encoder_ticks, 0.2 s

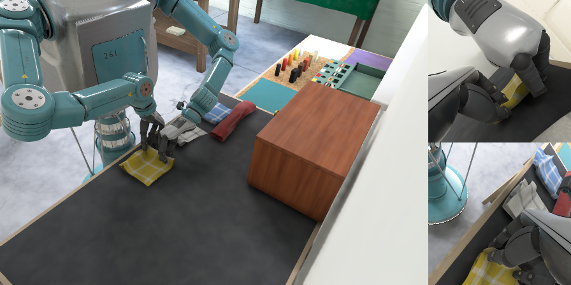R joints 83 33 -101 123 61 -71 3, 350 -98 22, 11 -44 -89, 2 90 -44, 0, tips 14 33 125, 22 47 125, 4 49 126. L joints 65 22 -87 90 99 -23 -49, 427 -102 23, 6 -44 -90, 0 90 -44, 0, tips 15 -35 125, 22 -50 125, 4 -51 126. Torso joints 276. Base. Camera 925 -550 687, -43 61 -67, 78 62 6
2993,2422,896,3452,2742,1243,2083,0,14,33,125,22,47,125,4,49,126,2786,2295,1053,3073,3172,1783,1491,0,15,-35,125,22,-50,125,4,-51,126,276,0,0,2048

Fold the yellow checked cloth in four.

2993,2428,896,3455,2742,1245,2081,0,16,41,122,21,51,126,4,53,125,2786,2294,1053,3072,3172,1783,1491,0,16,-42,123,21,-52,125,4,-55,125,276,0,0,2048
